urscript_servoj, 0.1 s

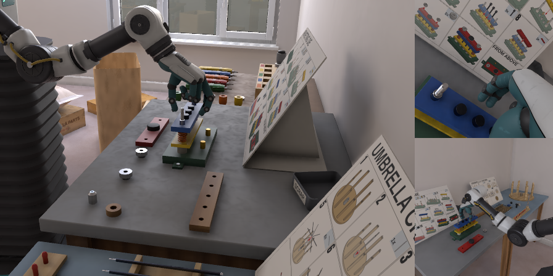R joints 47 15 75 10 -82 5, 645 -363 906, -1 1 -100, 99 -16 -1, 53, tips 15 13 124, 24 81 126, 7 81 125, -10 40 66, -21 39 60. Torso joints 307. Base. Camera 675 -1300 1232, 2 92 -40, 100 -1 3
servoj([0.8147, 0.2684, 1.3126, 0.1721, -1.4363, 0.0795])
rq_move(115)
set_thumb([0.015, 0.013, 0.124])
set_index([0.024, 0.081, 0.126])
set_middle([0.007, 0.081, 0.125])
set_ring([-0.010, 0.040, 0.066])
set_little([-0.021, 0.039, 0.060])
set_torso([0.307])
set_base([0.000, 0.000, 0.0000])

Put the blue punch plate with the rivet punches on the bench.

servoj([0.7879, 0.2658, 1.3049, 0.1682, -1.3963, 0.0817])
rq_move(114)
set_middle([0.007, 0.080, 0.125])
set_base([0.000, 0.000, 0.0002])
